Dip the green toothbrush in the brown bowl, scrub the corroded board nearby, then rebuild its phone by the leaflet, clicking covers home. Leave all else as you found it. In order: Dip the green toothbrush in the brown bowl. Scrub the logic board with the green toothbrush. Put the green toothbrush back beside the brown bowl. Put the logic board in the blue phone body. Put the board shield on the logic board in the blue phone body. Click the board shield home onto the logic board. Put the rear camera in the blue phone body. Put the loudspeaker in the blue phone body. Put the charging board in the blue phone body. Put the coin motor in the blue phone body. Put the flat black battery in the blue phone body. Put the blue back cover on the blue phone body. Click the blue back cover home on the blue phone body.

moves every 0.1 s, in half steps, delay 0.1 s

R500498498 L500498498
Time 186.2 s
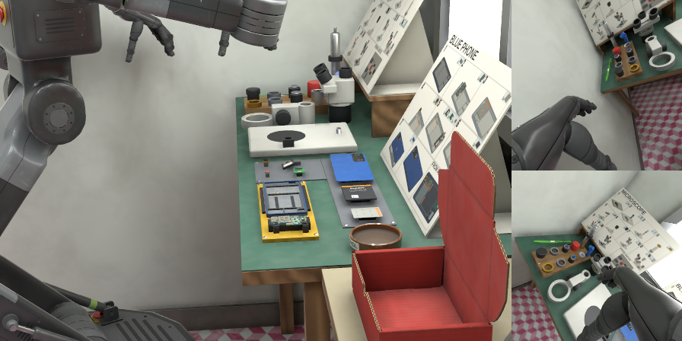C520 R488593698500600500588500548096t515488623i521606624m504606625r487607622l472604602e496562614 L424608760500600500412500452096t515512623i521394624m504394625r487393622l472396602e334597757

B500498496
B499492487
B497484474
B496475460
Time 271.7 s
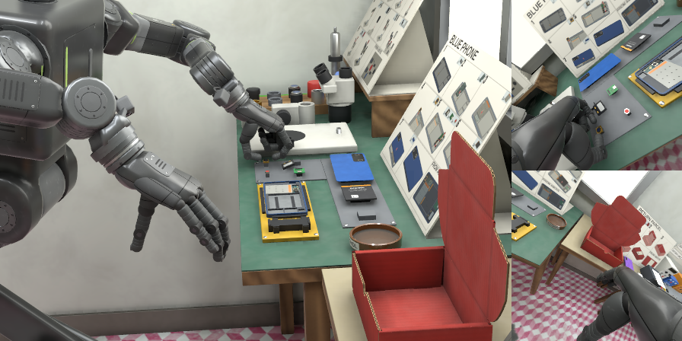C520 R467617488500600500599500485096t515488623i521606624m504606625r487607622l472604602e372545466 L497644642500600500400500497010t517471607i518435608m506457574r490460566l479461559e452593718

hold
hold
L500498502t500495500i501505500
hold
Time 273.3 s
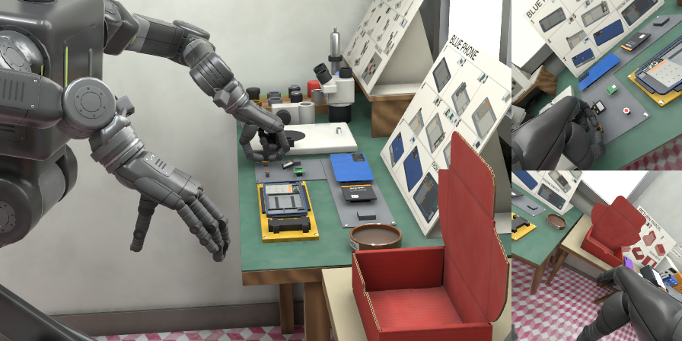C520 R467617488500600500599500485096t515488623i521606624m504606625r487607622l472604602e372545466 L497644642500600500400500497001t518466606i519443608m506457570r490460562l479461556e452594719

Lm500500497l500499498
L500498500
L500490500m500499498r500499498l500499499
L503480496
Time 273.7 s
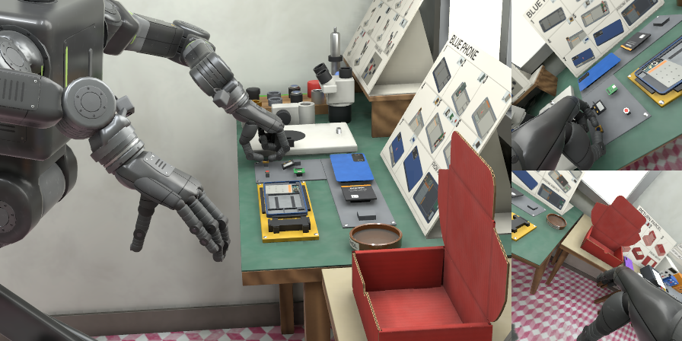C520 R467617488500600500599500485096t515488623i521606624m504606625r487607622l472604602e372545466 L497644642500600500400500496001t518466606i519443608m506457566r490460559l479460553e452594719

L510468475
L521466447r499499499l500499499e556514454
L532474416
L539486397
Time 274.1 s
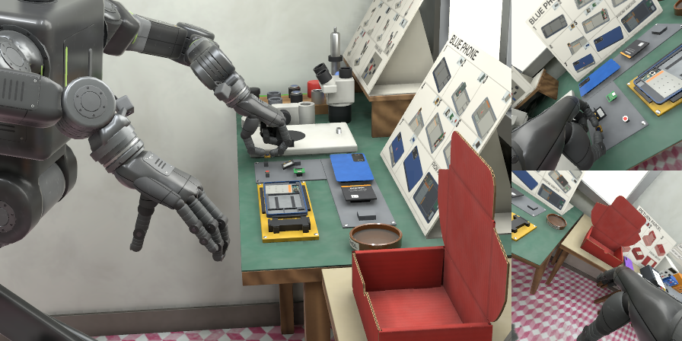C520 R467617488500600500599500485096t515488623i521606624m504606625r487607622l472604602e372545466 L499639638500600500400500496002t518466606i519443608m506456565r490459558l478459553e457595715

L540498387
L540504391
L533516410e549524411
L523526435e529518436
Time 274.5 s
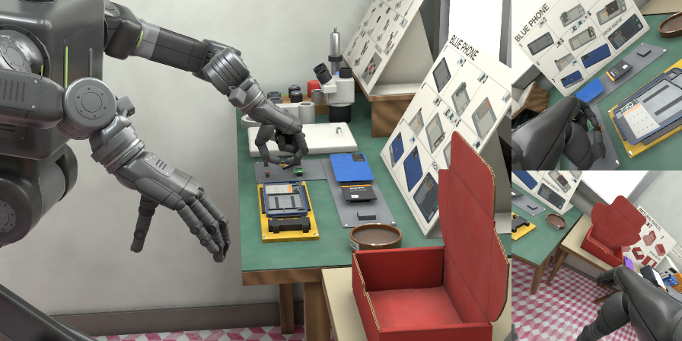C520 R467617488500600500599500485096t515488623i521606624m504606625r487607622l472604602e372545466 L507638617500600500400500497002t518466606i519443608m506456565r490458557l478459552e472602695

L512526465e511512467
L504518488498500500500
hold
hold
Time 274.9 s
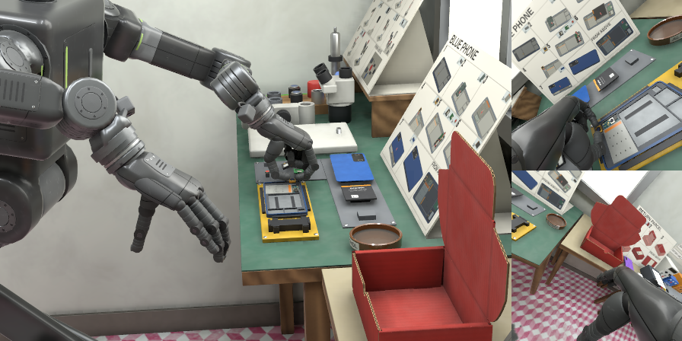C520 R467617488500600500599500485096t515488623i521606624m504606625r487607622l472604602e372545466 L510643608500600500400500496002t518466606i519443608m506456565r490458557l478459552e476605686

hold
hold
hold
hold
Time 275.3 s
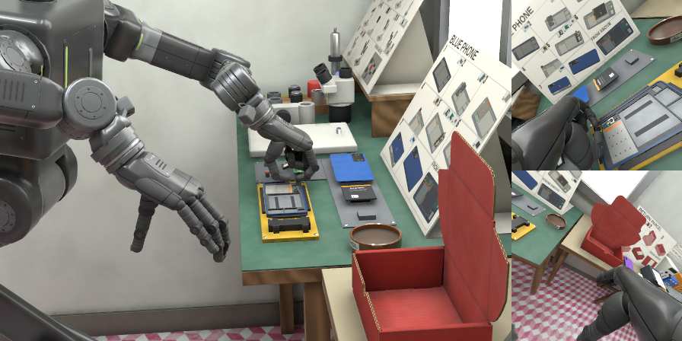C520 R467617488500600500599500485096t515488623i521606624m504606625r487607622l472604602e372545466 L510643608500600500400500496002t518466606i519443608m506456565r490458557l478459552e476605686

hold
L499498506500496500500
L499498508500492500500
L499498508
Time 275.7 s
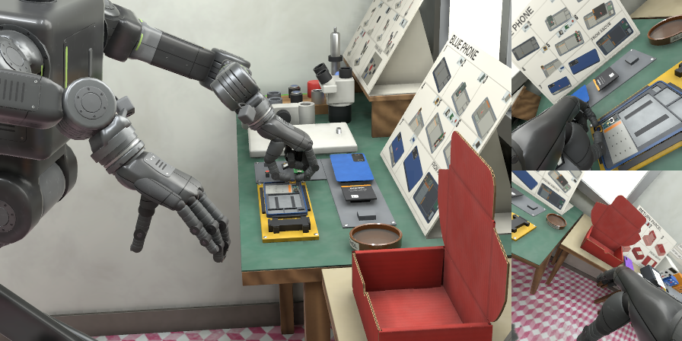C520 R467617488500600500599500485096t515488623i521606624m504606625r487607622l472604602e372545466 L510643609500600500400500496002t518466606i519443608m506456565r490458557l478459552e476605686

L499500504
hold
hold
L500500502
